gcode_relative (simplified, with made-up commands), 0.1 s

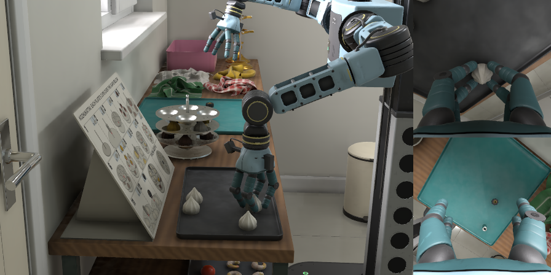R 460 -312 222, 28 20 -94, 58 -82 0, 112, tips 18 -66 131, 19 66 131, -19 66 131, -19 -66 131. L 355 542 25, 0 0 -100, -70 -71 0, 16, tips 18 16 130, 19 -16 131, -19 -16 130, -19 16 130. Base. Camera 400 1782 564, 5 -95 -30, -100 -5 1

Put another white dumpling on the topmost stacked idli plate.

T1 G91 G1 X0.0 Y0.0 Z0.0 A0.0 B0.0 C0.0 S111.3
T2 G91 G1 X2.3 Y-8.4 Z7.9 A0.0 B0.0 C0.0 S0.3
